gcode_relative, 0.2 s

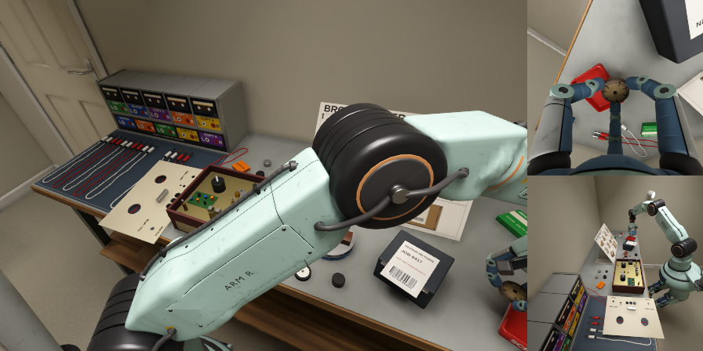R 263 -558 924, -1 2 -100, 100 1 -1, 36, tips 0 -26 146, 23 13 146, -23 14 146. Base. Camera -108 -242 1454, 69 31 -65, 33 -94 -8

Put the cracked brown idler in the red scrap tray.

G91 G1 X-7.6 Y-43.6 Z-16.6 A-0.1 B-0.2 C0.5 S21.4
